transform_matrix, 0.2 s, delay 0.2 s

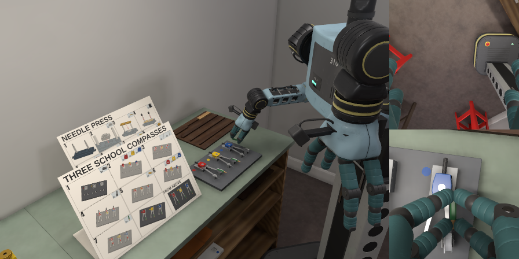R 276 -342 74, 28 -27 -92, -69 -73 0, 0, tips 19 -7 130, 19 6 130, -19 7 131, -19 -9 131. L 351 448 468, 0 0 -100, 0 -100 0, 112, tips 19 66 131, 19 -66 131, -19 -66 131, -19 66 131. Base. Camera 622 794 814, -12 -85 -51, -98 17 -5
right matrix: 0.673 -0.687 0.275 0.276 -0.634 -0.727 -0.266 -0.342 0.382 0.005 -0.924 0.074; gripper: 0.000; thumb: 0.019 -0.007 0.130; index: 0.019 0.006 0.130; middle: -0.019 0.007 0.131; ring: -0.019 -0.009 0.131
left matrix: 1.000 -0.001 -0.003 0.351 -0.001 -1.000 -0.001 0.448 -0.003 0.001 -1.000 0.468; gripper: 0.112; thumb: 0.019 0.066 0.131; index: 0.019 -0.066 0.131; middle: -0.019 -0.066 0.131; ring: -0.019 0.066 0.131
base: 0.000 0.000 0.000

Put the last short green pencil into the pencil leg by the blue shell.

right matrix: 0.688 -0.671 0.277 0.238 -0.622 -0.742 -0.252 -0.294 0.374 0.001 -0.927 0.057; thumb: 0.019 -0.005 0.129; index: 0.019 0.002 0.128; middle: -0.019 0.001 0.129; ring: -0.019 -0.002 0.129
left matrix: 1.000 0.000 -0.001 0.351 0.000 -1.000 -0.002 0.449 -0.001 0.002 -1.000 0.468
